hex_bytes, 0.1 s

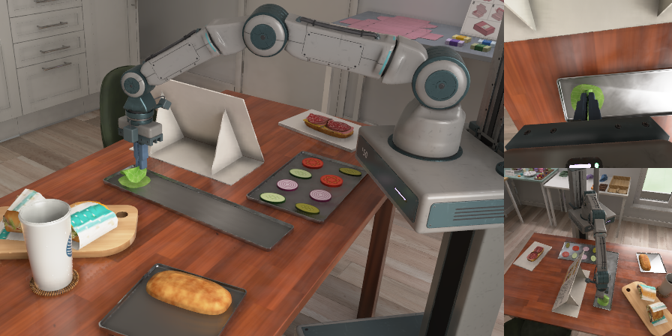R -254 670 1323, 0 100 -1, 84 0 -55, 2. Base. Camera 717, 2 45 89, 100 -5 0

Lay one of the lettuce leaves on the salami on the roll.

7FB8F2763800800800F75800800800
